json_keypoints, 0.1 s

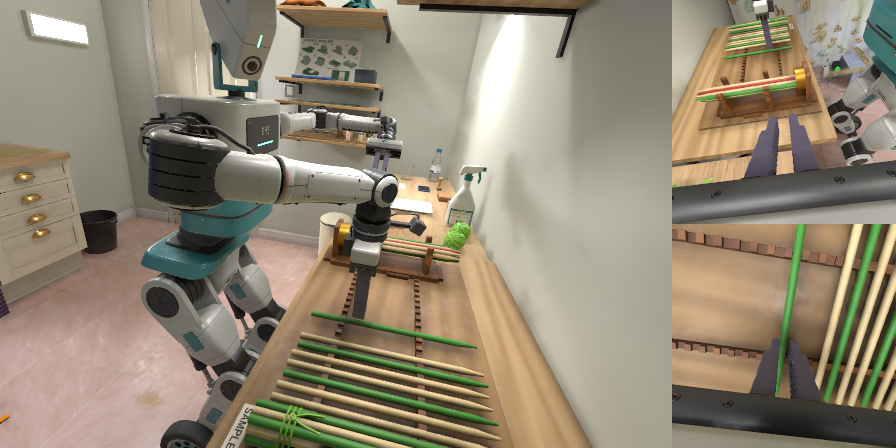R 467 -266 64, 0 0 -100, -1 -100 0, 14. L 441 282 217, -2 -82 -58, -100 2 0, 16. Base. Camera 495 -810 467, -16 91 -38, 98 20 8
{"right": {"points": [467.4, -265.8, 184.1, 467.3, -248.6, 64.1, 467.0, -282.7, 64.1]}, "left": {"points": [443.4, 380.3, 286.3, 422.9, 282.7, 217.2, 458.9, 281.8, 217.2]}, "base": [0.0, 0.0, 0.000]}

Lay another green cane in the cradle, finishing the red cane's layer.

{"right": {"points": [486.7, -265.5, 180.6, 486.6, -248.3, 60.6, 486.2, -282.4, 60.6]}, "left": {"points": [443.4, 380.2, 286.5, 422.8, 282.6, 217.3, 458.8, 281.7, 217.2]}, "base": [-0.1, 0.0, 0.000]}
